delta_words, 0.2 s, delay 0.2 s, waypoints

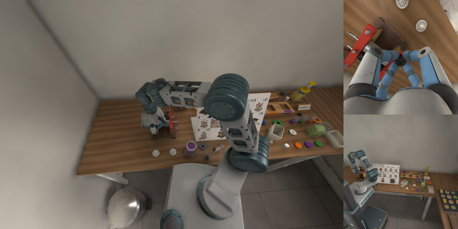R -95 611 344, 0 100 1, -100 0 -7, 19, tips 0 -19 156, 19 0 157, 0 19 156, -19 0 156. Base. Head 10 55. Camera 767, 0 82 57, 100 0 0

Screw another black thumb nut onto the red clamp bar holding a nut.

R left 1 up 1 near 1 cw 49 close 15t500507497i486500493m500490495r510500495 B500500500
